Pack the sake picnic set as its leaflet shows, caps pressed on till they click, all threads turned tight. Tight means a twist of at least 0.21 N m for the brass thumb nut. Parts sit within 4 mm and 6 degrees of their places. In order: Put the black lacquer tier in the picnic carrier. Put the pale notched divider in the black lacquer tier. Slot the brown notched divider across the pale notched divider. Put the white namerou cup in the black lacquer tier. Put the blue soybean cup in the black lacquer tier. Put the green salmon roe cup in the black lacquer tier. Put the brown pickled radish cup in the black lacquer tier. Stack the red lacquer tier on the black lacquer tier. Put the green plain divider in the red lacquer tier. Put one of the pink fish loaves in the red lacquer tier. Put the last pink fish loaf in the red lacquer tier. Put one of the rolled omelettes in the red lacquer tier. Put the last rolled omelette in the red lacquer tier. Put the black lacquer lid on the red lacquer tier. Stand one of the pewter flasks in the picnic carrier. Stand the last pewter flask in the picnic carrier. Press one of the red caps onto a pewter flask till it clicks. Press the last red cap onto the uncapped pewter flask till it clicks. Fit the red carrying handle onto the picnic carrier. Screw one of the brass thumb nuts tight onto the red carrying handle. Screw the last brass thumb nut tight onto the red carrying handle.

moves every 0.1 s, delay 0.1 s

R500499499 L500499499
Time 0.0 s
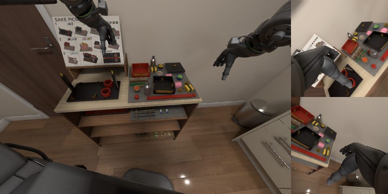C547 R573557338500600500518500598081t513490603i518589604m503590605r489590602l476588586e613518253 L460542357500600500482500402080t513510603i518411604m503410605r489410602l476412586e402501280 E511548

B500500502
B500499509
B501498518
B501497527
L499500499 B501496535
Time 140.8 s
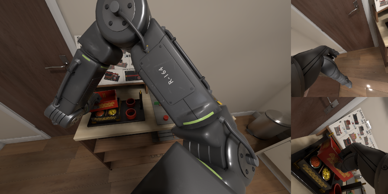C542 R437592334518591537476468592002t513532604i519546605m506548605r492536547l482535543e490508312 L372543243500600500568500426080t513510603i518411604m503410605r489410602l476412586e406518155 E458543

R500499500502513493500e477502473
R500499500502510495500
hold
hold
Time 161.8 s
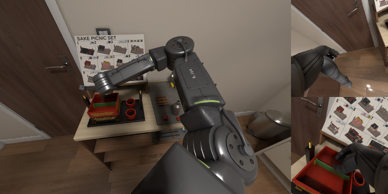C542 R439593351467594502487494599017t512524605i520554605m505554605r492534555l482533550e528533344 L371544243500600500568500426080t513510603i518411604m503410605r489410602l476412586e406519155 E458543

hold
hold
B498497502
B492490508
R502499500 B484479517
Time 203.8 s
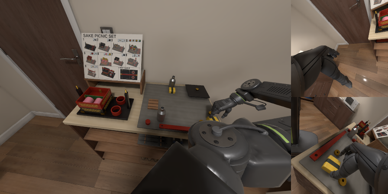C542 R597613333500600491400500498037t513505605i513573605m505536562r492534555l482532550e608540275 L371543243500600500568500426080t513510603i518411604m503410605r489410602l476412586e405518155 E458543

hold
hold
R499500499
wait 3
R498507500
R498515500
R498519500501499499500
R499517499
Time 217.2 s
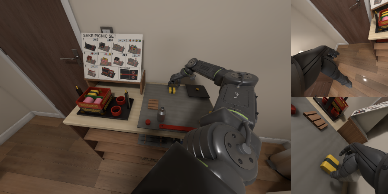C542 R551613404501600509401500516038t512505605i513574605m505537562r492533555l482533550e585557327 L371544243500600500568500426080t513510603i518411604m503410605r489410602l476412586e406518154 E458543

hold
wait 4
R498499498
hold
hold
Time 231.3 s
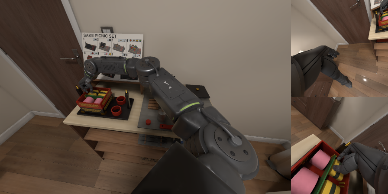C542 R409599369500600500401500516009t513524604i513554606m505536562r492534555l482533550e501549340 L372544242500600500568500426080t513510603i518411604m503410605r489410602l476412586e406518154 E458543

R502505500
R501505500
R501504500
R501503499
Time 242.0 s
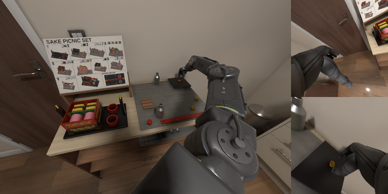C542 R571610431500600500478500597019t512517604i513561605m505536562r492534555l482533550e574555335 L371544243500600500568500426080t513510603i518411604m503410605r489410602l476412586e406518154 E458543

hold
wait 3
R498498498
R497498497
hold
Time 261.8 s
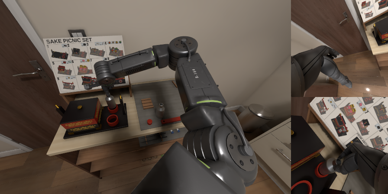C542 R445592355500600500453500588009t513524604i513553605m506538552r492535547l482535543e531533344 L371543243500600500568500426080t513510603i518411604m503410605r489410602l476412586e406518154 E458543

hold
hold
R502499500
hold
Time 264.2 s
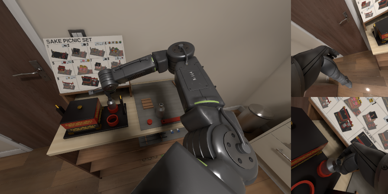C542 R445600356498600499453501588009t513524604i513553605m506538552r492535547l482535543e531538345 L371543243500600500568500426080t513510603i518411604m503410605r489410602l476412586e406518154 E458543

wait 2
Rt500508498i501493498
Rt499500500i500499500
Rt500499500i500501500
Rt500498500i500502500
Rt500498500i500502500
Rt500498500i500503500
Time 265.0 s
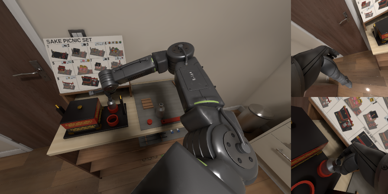C542 R445600356498600499453500588013t513521605i513555605m506538552r492535547l482535543e531538345 L371543243500600500568500426080t513510603i518411604m503410605r489410602l476412586e406518154 E458543

R502498499t500493500i500508500m500499504r500499503l500500501
R502494499t500494500m500499505l500498505
R504482501m500500505r500499506l500499503e505491498
R508471503500498500500m499500505e510485496
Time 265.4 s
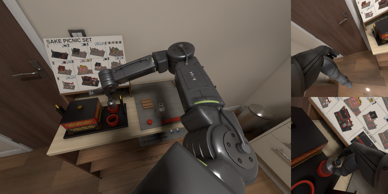C542 R445599356498600499453500588021t512516605i513563605m506537556r492534550l482534546e531538345 L371543243500600500568500426080t513510603i518411604m503410605r489410602l476412586e406518154 E458543

R518463507500491500500m499500505l501499502
R529461510500484500500m500499504r500500502l501499503
R541462512500479500500m500500502
R549465511500477500500m500500501r500500502
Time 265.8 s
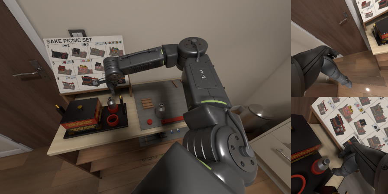C542 R452588359499600499444500583023t512515605i513564605m505537562r492534554l482533548e539534344 L371543243500600500568500426080t513510603i518411604m503410605r489410602l476412586e406518155 E458543

R555472506501476500500l500500501
R559479501501476500500
R562488494501476499500
R564495488500476499500
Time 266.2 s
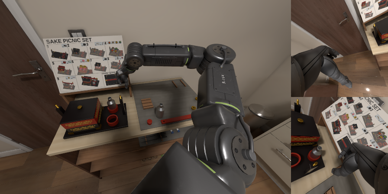C542 R470579361499600500423499564023t512515605i513564605m505537562r492534555l482533550e561538340 L371543243500600500568500426080t513510603i518411604m503410605r489410602l476412586e406518154 E458543

R565502483500477499500
R565508479500477499500
R564513476500477499500
R563515475500477499500e543545457
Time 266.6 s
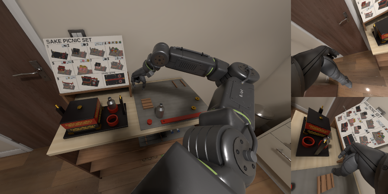C542 R491579355499600500409499541023t512515605i513564605m505537562r492534556l482533550e581550330 L371543243500600500568500426080t513510603i518411604m503410605r489410602l476412586e406518155 E458543

R560517476499477499500e536542457
R556518478499477499500e532533456
R549519481499479499500e524518461
R540519486499483499500e522506465
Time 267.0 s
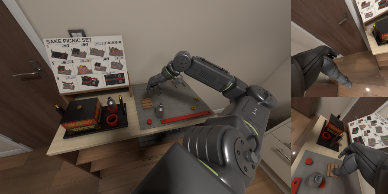C542 R511585348499600501401499516023t512515605i513564605m505537562r492534556l482533550e595565315 L371543243500600500568500426080t513510603i518411604m503410605r489410602l476412586e406518155 E458543

R527521491e514499475
R515522495499495499500e509494484
R506516498e505494492
Re503494497
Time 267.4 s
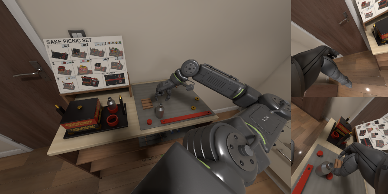C542 R519593345499600500400499504023t512515605i513564605m505537562r492534556l482533550e601566305 L371544243500600500568500426080t513510603i518411604m503410605r489410602l476412586e405518155 E458543

R501503499
hold
hold
hold
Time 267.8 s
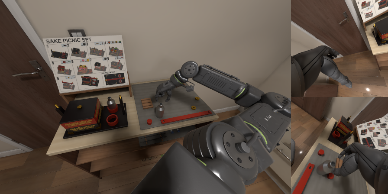C542 R520593345500600500400500504023t512515605i513564605m505537562r492534556l482533550e602565305 L371543243500600500568500426080t513510603i518411604m503410605r489410602l476412586e406517155 E458543

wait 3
R500499499
hold
hold
R500509500
R500518500501500500500
R500523500
R501521499
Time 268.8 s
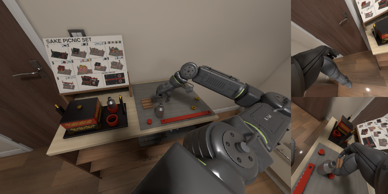C542 R519596345500600500400500504023t512515605i513564605m505537562r492534556l482533550e602564304 L371543243500600500568500426080t513510603i518411604m503410605r489410602l476412586e406517155 E458543

R501514499
hold
hold
Rt500503500i500497500
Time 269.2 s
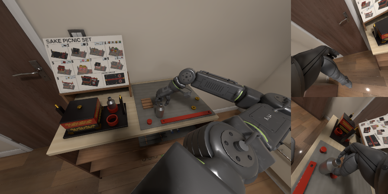C542 R519601345500600500400500503023t512515605i513564605m505537562r492534556l482533550e602564303 L371543243500600500568500426080t513510603i518411604m503410605r489410602l476412586e406517155 E458543

Rt500505500i500495500
Rt500505500i500495500
Rt500505500i500495500
Rt500505500i500495500
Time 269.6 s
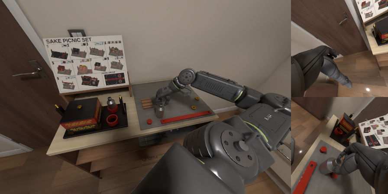C542 R520601345500600500400500504016t512519605i513559605m505537562r492534556l482533550e602564303 L371543243500600500568500426080t513510603i518411604m503410605r489410602l476412586e406517155 E458543

Rt500505500i500495500
Rt500505500i500495500
Rt500504500i500499500
Rt500502499i500496499
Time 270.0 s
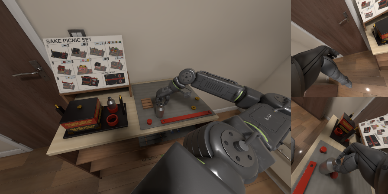C542 R519601345500600500400500504010t512524605i513556606m505537562r492534556l482533550e602564303 L371543243500600500568500426080t513510603i518411604m503410605r489410602l476412586e406517155 E458543

Rt501508498i501490497m500500499r500500499l500500499
Rt501513496i502484495m500500497r500500497l500500498
Rt502515495i503484495l501500498
R499498499m500500497l501500498
R492489498500501500500t501515495m500500497r500500498l501500498
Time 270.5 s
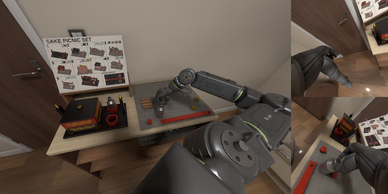C542 R519601345500600500400500504008t513525604i513554605m505537560r492534553l482533548e602564303 L371543243500600500568500426080t513510603i518411604m503410605r489410602l476412586e406517155 E458543

R481480497r500500498
R464474495500503500500m500500497r500500498l500500498
R449474493500504500500
R439478490500505500500t502514496m500500498r499500498l500500498
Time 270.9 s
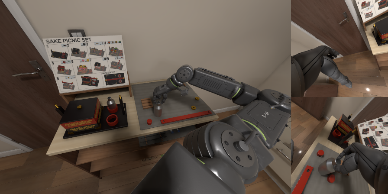C542 R514597345500600500400500505008t512525604i514554605m505537557r492534551l483533546e600562308 L371543243500600500568500426080t513510603i518411604m503410605r489410602l476412586e406517155 E458543

R435481488500505500500m500500498r499500498
R434483484500506501500
R434484482500506501500e450476545
R434486480500507501500m500501499r500501499l500501499e445473543
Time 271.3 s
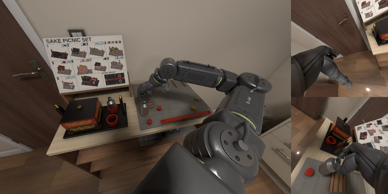C542 R490589341501600500401501512008t512525604i514554605m505537554r491533549l482533544e583554329 L371543243500600500568500426080t513510603i518411604m503410605r489410602l476412586e406517155 E458543

R435487480500507501500
R434490481500508501500
R435493484501509501500
R439499489501509501500t503515496i501485495r500501499l500501500
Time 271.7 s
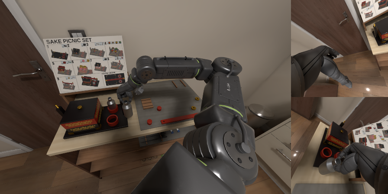C542 R471586335501600500402501519008t512525604i514554605m505538553r492534548l482534543e568547339 L371544243500600500568500426080t513510603i518411604m503410605r489410602l476412586e406518155 E458543

R447506495501508501500e442487515
R464514498500506501500e460496509
R481519500e479502505
R494516500
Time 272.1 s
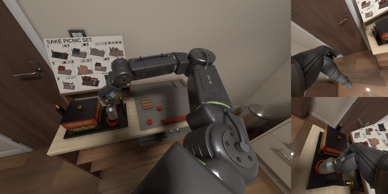C542 R452588333501600500404501528008t514525605i513554605m505538553r492535548l482535543e548542345 L371544243500600500568500426080t513510603i518411604m503410605r489410602l476412586e406518154 E458543

hold
hold
hold
hold
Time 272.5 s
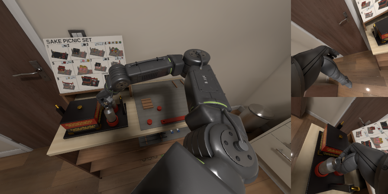C542 R450592333501600500404501529008t514525605i513554605m505538553r492535547l482535543e545543345 L371543243500600500568500426080t513510603i518411604m503410605r489410602l476412586e406518154 E458543

hold
R501499500t500515495r500501499l500501499
hold
hold
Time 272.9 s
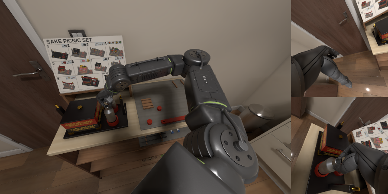C542 R450592333500600500404500529008t514525605i513554605m505538553r492535547l482535543e546544345 L371544243500600500568500426080t513510603i518411604m503410605r489410602l476412586e406518154 E458543

R501500500
R501501501499500500500
R501503502498500500500
R501504502
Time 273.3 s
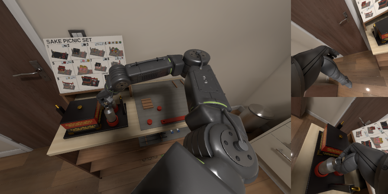C542 R450592333501600500404501529008t513525604i513554605m505538553r492536547l481536542e546544345 L371544243500600500568500426080t513510603i518411604m503410605r489410602l476412586e406518154 E458543

R501505501
R501505500
R501505499
R501505499
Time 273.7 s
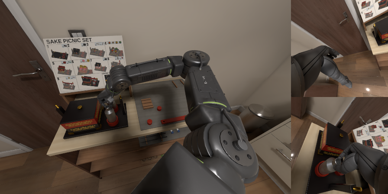C542 R450594333501600498404501529008t513525604i513554605m505538553r492536547l481536542e546545345 L371543243500600500568500426080t513510603i518411604m503410605r489410602l476412586e406518154 E458543

R501505499
R501506500
R501506500
R501505500
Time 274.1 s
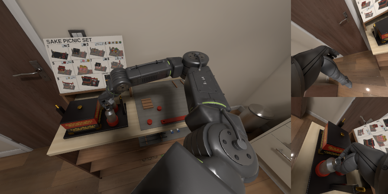C542 R450596333501600498404501529008t513525604i513554605m505538553r492536547l481536542e546546346 L371543243500600500568500426080t513510603i518411604m503410605r489410602l476412586e406518154 E458543

R501505499
R501505499
R501505499
R501505499
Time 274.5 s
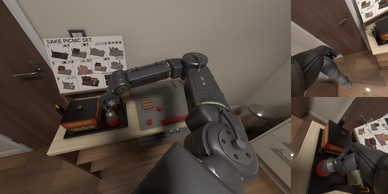C542 R450599333501600498404501529008t513525604i513554605m505538553r492536547l481536542e546547346 L371544243500600500568500426080t513510603i518411604m503410605r489410602l476412586e406518154 E458543

R501504500
hold
hold
R501499499
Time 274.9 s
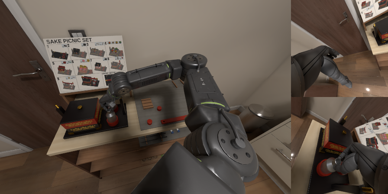C542 R450600333501600498404501529008t513525604i513554605m505538553r492536547l481536542e545547346 L371543243500600500568500426080t513510603i518411604m503410605r489410602l476412586e406518154 E458543

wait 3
Rt500508498i501492498
Rt499500500i500499500
Rt500499500i500501500
R501500500t500499500i500502500
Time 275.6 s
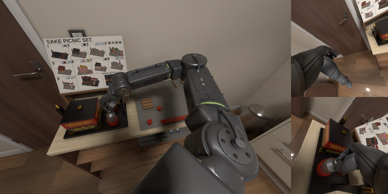C542 R450600333501600498404501529009t512524605i513554606m505538553r492536547l481536542e545547346 L371543243500600500568500426080t513510603i518411604m503410605r489410602l476412586e406518154 E458543

Rt501499500i500502500
Rt500498500i500503500
R501497499t500491500i500508500m500499503r500499503l500499503
R501494499t500497500i500501500m500499504
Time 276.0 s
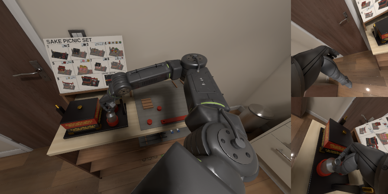C542 R450600334501600498404501529014t513521605i513558606m505538553r492536547l481536542e545548346 L371544243500600500568500426080t513510603i518411604m503410605r489410602l476412586e406518155 E458543

R504483499t500494500i500504500m500499506l501497503
R511473500500501500500t500495500i500505500m500500505r500499505l500499503
R528469502500503500500m500500502r500499504l500500503
R545471504500504500500m500500503r500500503
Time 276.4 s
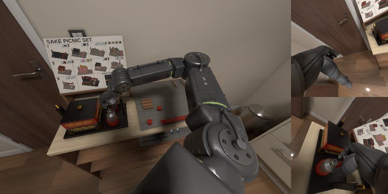C542 R454593334500600498405501531025t512514605i512565606m505537560r492534553l481534547e550545345 L371544243500600500568500426080t513510603i518411604m503410605r489410602l476412586e406518154 E458543

R559478508501505500500r500500503l501499503
R566485512501505500500
R568494517500506500500m500500501l500500501
R568503520500506499500l500500501
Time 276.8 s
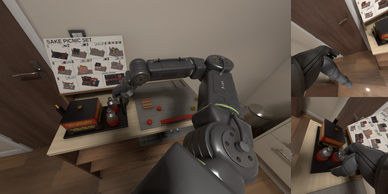C542 R471587337499600499406500535026t512512605i512566606m505537562r492534555l482533550e565547340 L371543243500600500568500426080t513510603i518411604m503410605r489410602l476412586e406518155 E458543

R565512524500506499500
R563519527500506499500
R559526529500506499500e544523457
R557531530500506499500e536522459
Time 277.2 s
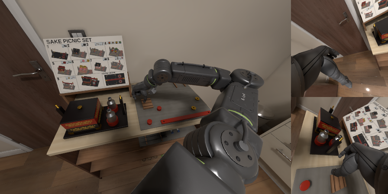C542 R495592347499600499410500543026t512512605i512566606m505537562r492534556l482533550e589557323 L371543243500600500568500426080t513510603i518411604m503410605r489410602l476412586e406518155 E458543

R555534529501507499500e530519461
R554535526501507499500e527517461
R550535520501507499500
R544534514501506500500
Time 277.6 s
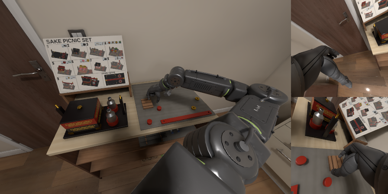C542 R511603355500600500413500549026t512512605i512566606m505537562r492534556l482533550e597562313 L371543243500600500568500426080t513510603i518411604m503410605r489410602l476412586e406518155 E458543

R530532508
R517528503
R506519500500501499500
hold
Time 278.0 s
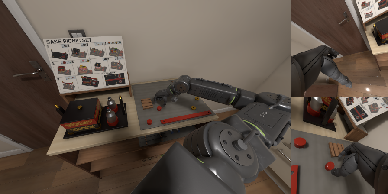C542 R520614358499600500415499552026t512512605i512566606m505537562r492534556l482533550e601564305 L371543243500600500568500426080t513510603i518411604m503410605r489410602l476412586e405518155 E458543

hold
hold
hold
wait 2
R501509499
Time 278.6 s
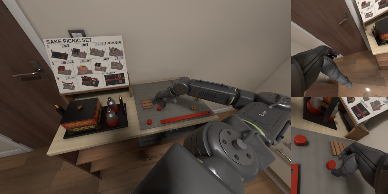C542 R520615358500600500415500553026t512512605i512566606m505537562r492534556l482533550e602564305 L371543243500600500568500426080t513510603i518411604m503410605r489410602l476412586e406518155 E458543

R501518499
R501523499
R501521499e499502502
R501513499
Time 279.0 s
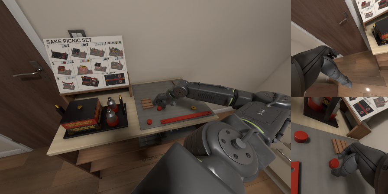C542 R520621358500600500415500553026t512512605i512566606m505537562r492534556l482533550e601563306 L371543243500600500568500426080t513510603i518411604m503410605r489410602l476412586e406518155 E458543

R500506499
hold
Rt500503500i500496500
Rt500505500i500494500
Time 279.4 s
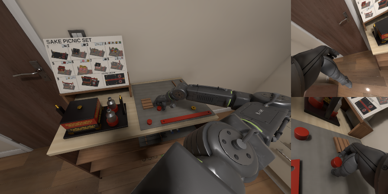C542 R520623358500600500415500553026t512513605i512566606m505537562r492534556l482533550e601564306 L371543243500600500568500426080t513510603i518411604m503410605r489410602l476412586e406518155 E458543

Rt500506500i500494500
Rt500505500i500494500
Rt500505500i500493500
Rt500505500i500493500
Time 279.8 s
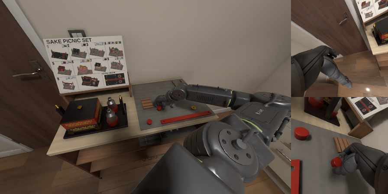C542 R520623358500600500415500553017t513518605i513559606m505537562r492534556l482533550e601564306 L371543243500600500568500426080t513510603i518411604m503410605r489410602l476412586e406518155 E458543

Rt500502499i500497499
Rt501507498i501493498r500500499l500500499
Rt501511497i502489497m500500497r500500497l501500498
Rt501514497i502487497
R499497500i502487496l501500498
